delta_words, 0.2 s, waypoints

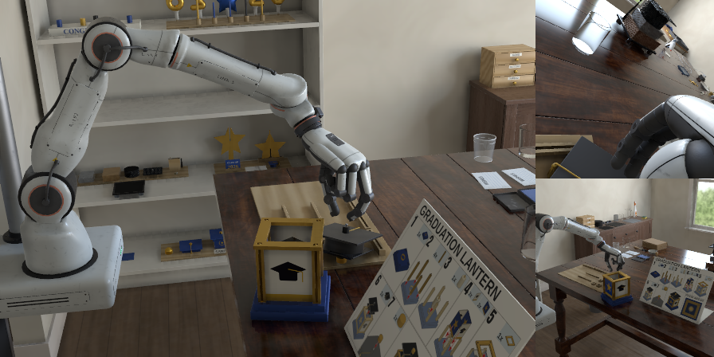R 148 655 1450, -2 99 -13, 84 -5 -54, 26, tips 22 43 176, 33 90 177, 9 91 177, -14 57 94, -30 56 84. Base. Camera 778, -1 37 93, 100 4 0

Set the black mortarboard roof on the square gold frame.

R right 1 down 2 away 2 tipnear 2 cw 8 tipleft 1 open 1t500499500i500500500m500501500r500500500l500500500
